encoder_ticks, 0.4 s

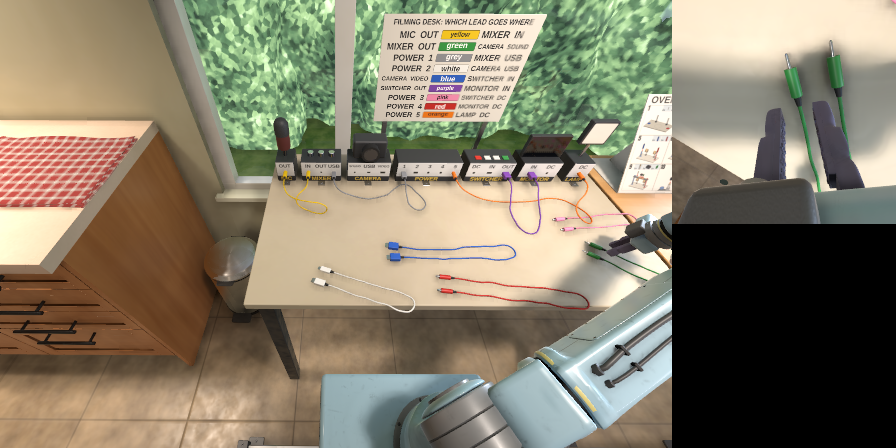R joints 66 63 18 55 -20 81 -129, 464 -530 856, 22 25 -94, 75 -66 0, 22. Torso joints 484. Base. Head 0 49. Camera 18 185 1469, 66 0 -75, 0 -100 0
2793,2767,2258,2676,1817,2964,579,22,484,0,0,2048,2049,2603

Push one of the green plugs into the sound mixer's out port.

2782,2789,2262,2670,1808,2957,558,22,484,0,0,2048,2048,2603
